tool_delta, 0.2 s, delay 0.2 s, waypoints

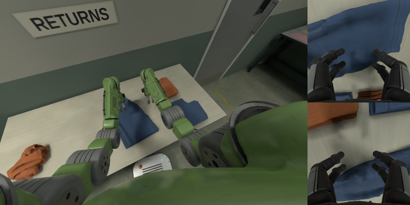R -37 708 487, 0 100 0, 32 0 -95, 69, tips 19 -43 147, 18 43 147, -18 43 147, -18 -43 146. L -250 708 416, 0 100 1, -31 -1 95, 69, tips 18 43 146, 18 -42 146, -18 -43 146, -18 43 147. Base. Head -15 58. Camera 829, 0 85 53, 100 0 0

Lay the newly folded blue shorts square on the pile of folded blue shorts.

R501500500500500500501t500499500i500500500m500500500r500500500 L500499500500500501501t500500500i500500500 B419496592
